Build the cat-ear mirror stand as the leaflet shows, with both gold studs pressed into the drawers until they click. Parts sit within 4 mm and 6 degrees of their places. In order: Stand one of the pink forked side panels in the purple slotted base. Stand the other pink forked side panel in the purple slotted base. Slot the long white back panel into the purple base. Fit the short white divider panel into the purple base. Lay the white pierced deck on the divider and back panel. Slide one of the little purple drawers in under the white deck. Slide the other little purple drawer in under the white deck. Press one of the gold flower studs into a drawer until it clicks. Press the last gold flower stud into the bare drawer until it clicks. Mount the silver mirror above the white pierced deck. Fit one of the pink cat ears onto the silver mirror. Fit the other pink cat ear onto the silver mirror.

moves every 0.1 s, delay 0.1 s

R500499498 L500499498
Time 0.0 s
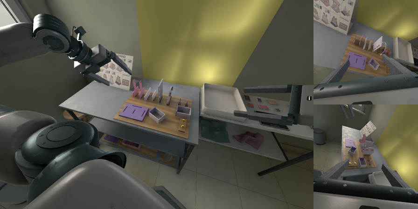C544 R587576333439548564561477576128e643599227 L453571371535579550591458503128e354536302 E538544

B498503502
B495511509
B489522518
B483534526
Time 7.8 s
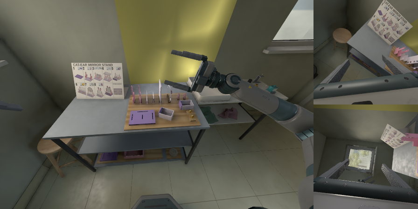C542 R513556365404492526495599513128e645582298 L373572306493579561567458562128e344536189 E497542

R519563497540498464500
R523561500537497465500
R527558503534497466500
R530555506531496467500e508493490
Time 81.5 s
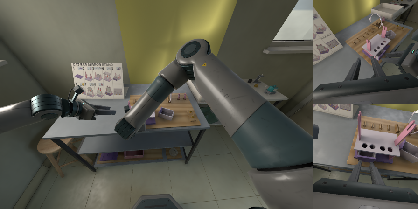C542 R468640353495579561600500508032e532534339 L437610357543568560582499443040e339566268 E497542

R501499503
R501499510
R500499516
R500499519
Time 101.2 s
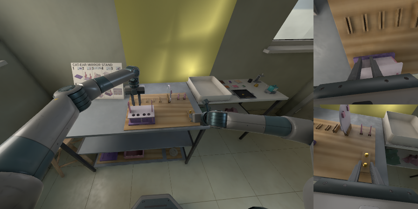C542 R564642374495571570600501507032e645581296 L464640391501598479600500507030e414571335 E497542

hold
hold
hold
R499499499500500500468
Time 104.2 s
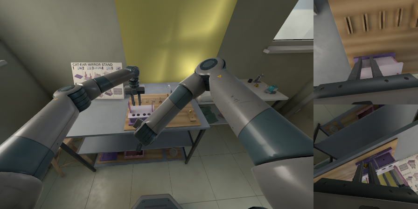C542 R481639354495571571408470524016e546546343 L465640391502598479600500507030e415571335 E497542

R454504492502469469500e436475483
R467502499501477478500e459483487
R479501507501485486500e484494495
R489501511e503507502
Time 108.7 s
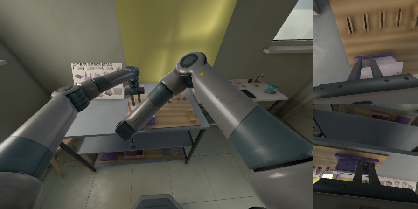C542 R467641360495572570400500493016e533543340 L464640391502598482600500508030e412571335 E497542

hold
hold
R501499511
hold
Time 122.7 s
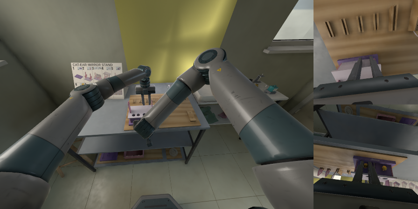C542 R485641362495572569400500493016e549541343 L482640393502598482600500507030e428572338 E497542

L502501498
R501499502 L501500500
hold
R501499501501500500513 L500499500
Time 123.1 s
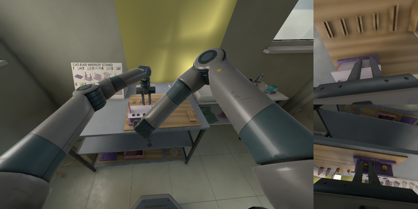C542 R485641362495571570400500493016e549541343 L483640393502598480600500507030e431572338 E497542

hold
hold
hold
hold
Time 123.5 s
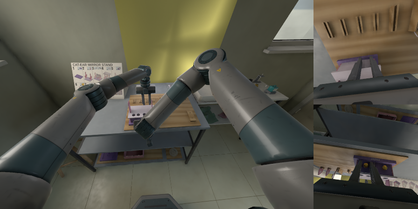C542 R485641363495571570400500493029e549541343 L483641393502598479600500506030e432572338 E497542

R500500499
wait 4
L501499498
hold
hold
hold
R502499487 L499488504502500500500
R504498475500502502500 L497476509504500500500e500482502
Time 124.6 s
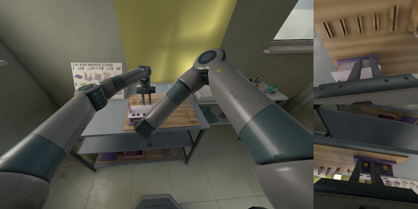C542 R485641362495571571400500493029e549541343 L483641393502598479600500506030e432571338 E497542

R511494469499509509500 L494456511507500500500
R520488473499517517500 L491441507511500501500
R529482485498527526500 L488432501515499501500
R536479497497534533500 L486428495518500501500
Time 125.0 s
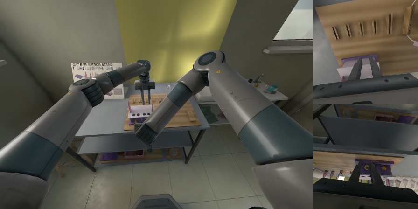C542 R489639354495571570401489503029e554545344 L481627396501599487600499506030e425561338 E497542

R540477505497538538500 L482430487522500501500
R542476510497540540500 L478433479525502501540
R541475511497540540500e574523492 L472442472527506499500e426473474
R540475512497540539500e570521488 L467452466528511497500e420482467
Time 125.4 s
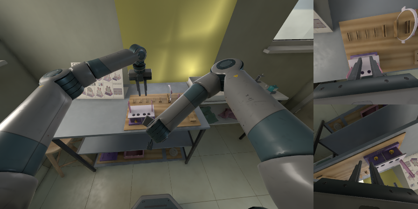C542 R501632356495571570422453542029e577552343 L475606393500599512600499505056e405551333 E497542

R538476516497540539500e566521485 L461465462529517494500
R536477521497541540503 L456476458529522493500
R533478530498541540500 L453486454529526492500
R530479539498542541500 L452492452528529491500
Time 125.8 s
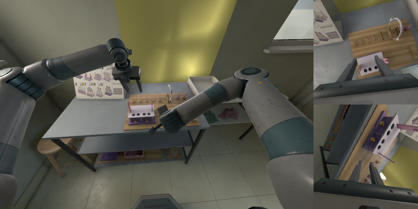C542 R512624361495571570473432568032e597558338 L463594382511590542599494486070e375551318 E497542

R525480548498541540500e541520481 L453495451527530491500
R520481556498541540500 L453496451527530492500
R516482562498540539500 L458496455525527493500
R514484566498539539500 L465496461521523494500
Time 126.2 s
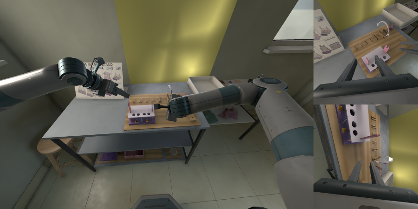C542 R520618376495571570534435568032e608565333 L448593368535573559589494454070e347561287 E497542

R513484569498539539500 L475496471516517496500
R513485570498539540500e500520497 L484497481511511497500
R513485568498538538500 L491498489506506498500
R512486564499536536500 L496499494
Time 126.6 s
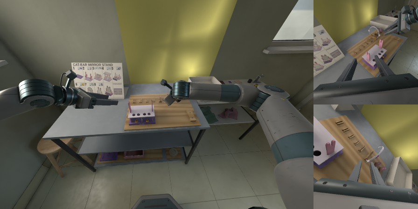C542 R524614398495571570582462544032e610572331 L440592359550560563579499439070e338562267 E497542

R509488554499530530500
R507490542499524524500
R504492529500517517500
R503494518500511511500
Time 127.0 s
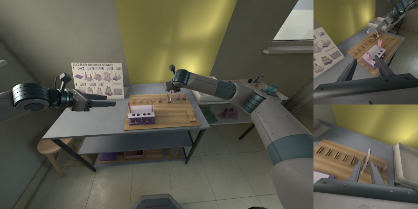C542 R527611415496571570599492514032e606576332 L439593358551559563578499437070e337562265 E497542

R501496510501506506500
hold
hold
hold
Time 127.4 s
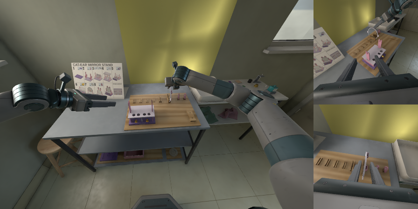C542 R528610418496571571600500507032e605576333 L439593358551559563578499437070e338562265 E497542

R501499499
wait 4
L502499499
hold
hold
hold
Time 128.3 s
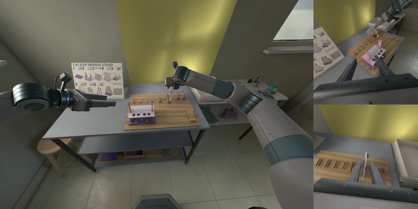C542 R528610418496570571600500507032e605577332 L439593358551559563578499437070e338562265 E497542

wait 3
R500509508
R499518516501500500500
R499526522
R499527524502501501500
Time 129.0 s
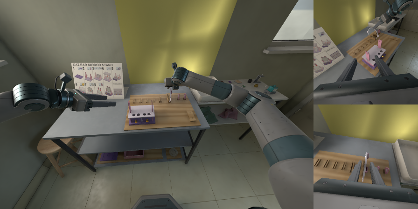C542 R527614422496570571600500507032e604579333 L439593358551559563578499437070e338562265 E497542

R500522519
R500515513 L501499499
R501508507501500500500
hold
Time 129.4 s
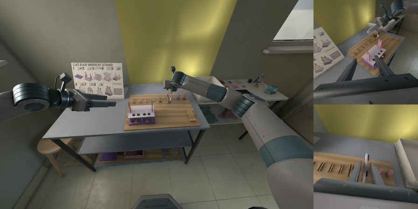C542 R527620428496569572600500506032e601582333 L439593358551559563578499437070e338562265 E497542

hold
hold
hold
R501499499501500500467
hold
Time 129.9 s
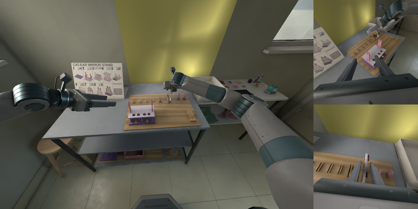C542 R527621428496569572600500506032e601582333 L439593358551559563578499437070e338562265 E497542

hold
R501499499500500500500
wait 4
R501486499
R500473499e500483504
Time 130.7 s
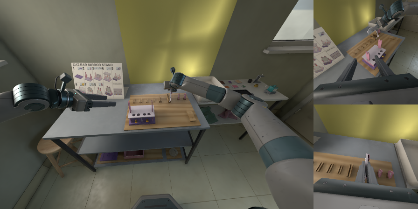C542 R527621428496569572600500506007e601582333 L439593358551559563578499437070e338562265 E497542

R497455497500497500500
R491445493500493500500
R477446486500483500500
R464454479500473500500
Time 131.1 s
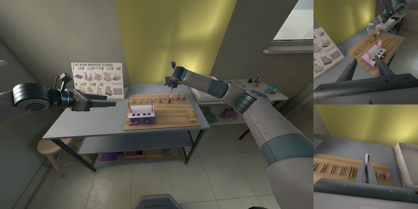C542 R525608427493569572599500510007e602574334 L439593358551559563578499437070e338562265 E497542

R453465473500465500500
R448473469500461500500
R447478466500460500500
R447480465500459500500
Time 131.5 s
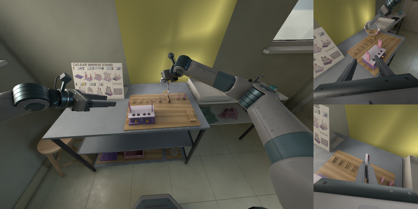C542 R511597419469570565590499545007e604569334 L439593358551559563578499437070e338562265 E497542

R447481464499459501500
R447481464499459501500
R448481463499459501500
R449481462500459500500
